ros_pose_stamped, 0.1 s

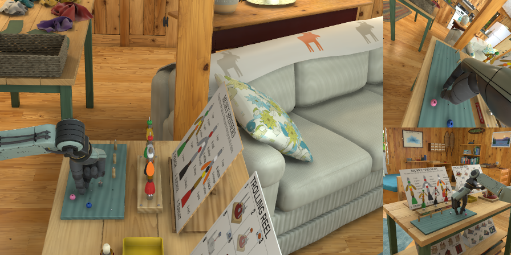R 582 -131 912, -2 2 -100, 65 76 0, 0, tips 20 43 149, 21 69 151, 8 52 83, -14 50 74. Camera 200 -1578 1865, 39 80 -45, 91 -42 5
pose: {position: {x: 0.5821, y: -0.1314, z: 0.9121}, orientation: {x: -0.345, y: -0.938, z: -0.008, w: 0.014}}
gripper: {position: 0.0000}
thumb: {thumb_x: 0.0196, thumb_y: 0.0430, thumb_z: 0.1490}
index: {index_x: 0.0214, index_y: 0.0693, index_z: 0.1507}
middle: {middle_x: 0.0080, middle_y: 0.0525, middle_z: 0.0834}
ring: {ring_x: -0.0137, ring_y: 0.0495, ring_z: 0.0737}

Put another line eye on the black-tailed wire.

pose: {position: {x: 0.5819, y: -0.1305, z: 0.9230}, orientation: {x: -0.345, y: -0.938, z: -0.006, w: 0.014}}
thumb: {thumb_x: 0.0198, thumb_y: 0.0468, thumb_z: 0.1479}
index: {index_x: 0.0222, index_y: 0.0638, index_z: 0.1491}
middle: {middle_x: 0.0080, middle_y: 0.0524, middle_z: 0.0823}
ring: {ring_x: -0.0136, ring_y: 0.0497, ring_z: 0.0732}
